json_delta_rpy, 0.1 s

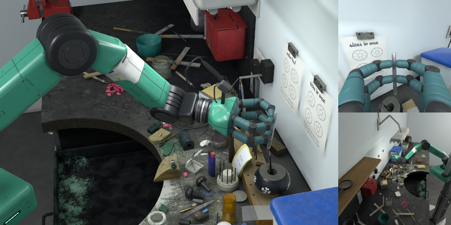R 561 550 230, 96 28 -6, 28 -96 0, 3, tips 18 -10 129, 18 9 129, -18 9 130, -18 -10 130. Camera 911 -319 933, -48 65 -58, 82 57 -4

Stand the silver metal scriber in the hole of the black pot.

{"arm": {"position": {"x": 3.5, "y": 2.9, "z": -4.2}, "rotation": {"roll": 0.2, "pitch": -0.1, "yaw": -0.1}, "grip": 0.00}}
